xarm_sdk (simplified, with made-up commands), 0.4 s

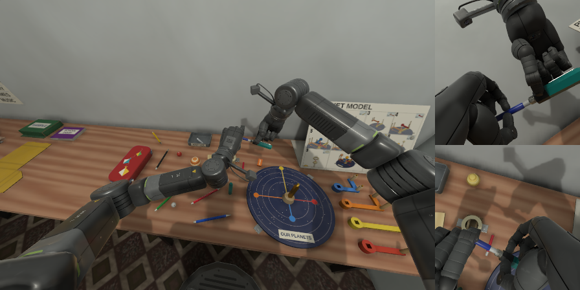R 563 -66 155, -44 36 -82, 83 -18 -52, 4, tips 18 33 107, 19 59 109, 7 45 63, -10 43 56, -21 42 51. L 590 -9 162, 78 -22 -59, -57 15 -81, 0, tips 17 -36 106, 19 -54 108, 6 -45 62, -10 -43 56, -22 -42 51. Head 9 38. Camera 139 13 554, 70 12 -70, 15 -99 -2
right.set_servo_cartesian([563.1, -66.4, 154.6, -147.5, -12.7, 69.9])
right.set_gripper_position(33)
right.move_thumb(17.9, 33.4, 107.2)
right.move_index(18.7, 58.9, 108.9)
right.move_middle(6.5, 45.3, 62.7)
right.move_ring(-10.0, 43.3, 56.4)
right.move_little(-21.4, 41.6, 51.3)
left.set_servo_cartesian([590.2, -8.8, 161.8, -125.9, -0.4, -105.2])
left.set_gripper_position(0)
left.move_thumb(17.3, -35.7, 105.8)
left.move_index(18.7, -53.7, 108.3)
left.move_middle(6.4, -45.2, 62.5)
left.move_ring(-9.9, -43.1, 56.0)
left.move_little(-21.7, -41.5, 51.2)
head.move(8.6, 37.7)

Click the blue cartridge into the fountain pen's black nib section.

right.set_servo_cartesian([563.2, -66.0, 155.1, -147.5, -12.7, 69.9])
right.set_gripper_position(0)
right.move_thumb(20.0, 57.5, 91.1)
right.move_index(23.4, 34.9, 88.9)
right.move_middle(6.5, 45.4, 62.7)
right.move_ring(-10.1, 43.5, 56.0)
right.move_little(-21.0, 41.7, 51.4)
left.set_servo_cartesian([591.0, -7.0, 162.7, -125.9, -0.3, -105.1])
left.set_gripper_position(2)
left.move_thumb(18.6, -41.6, 102.9)
left.move_index(19.7, -46.8, 103.6)
left.move_middle(6.5, -44.5, 63.0)
left.move_ring(-10.0, -43.3, 55.7)
left.move_little(-21.0, -40.8, 51.1)
